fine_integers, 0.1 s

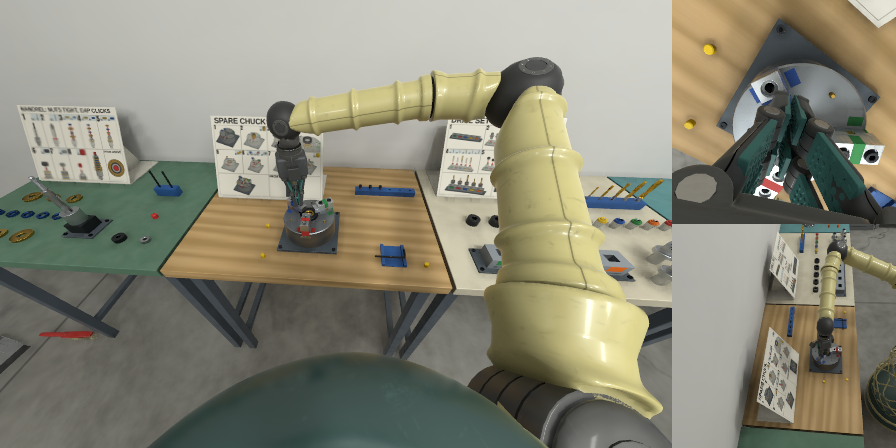R 697 -47 990, 0 0 -100, -2 -100 0, 3. Base. Head -15 45. Camera 129 -22 1427, 68 -18 -71, -26 -97 0
69660,-4731,98999,31394,-349,31,287,0,0,0,-2611,7846

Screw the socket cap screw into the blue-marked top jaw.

69584,-4741,98974,30510,-7402,19,35,10,3,2,-2593,7842
